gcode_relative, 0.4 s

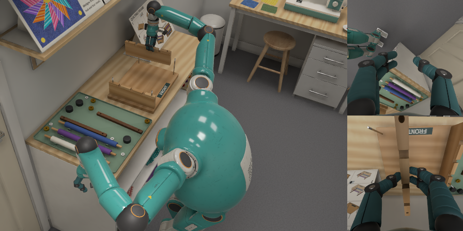R 396 -584 242, 0 1 -100, 11 99 1, 12, tips 0 -15 145, 12 14 146, -12 14 147. L 348 340 217, 0 0 -100, 87 50 -1, 33, tips 0 26 145, 12 -25 146, -12 -25 146. Base. Camera -52 1061 1403, 12 -70 -70, -96 -25 8

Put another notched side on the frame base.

T1 G91 G1 X-22.3 Y-78.7 Z0.8 A0.2 B-0.3 C-0.7 S0.2
T2 G91 G1 X0.0 Y0.0 Z0.0 A0.0 B0.0 C0.0 S34.1
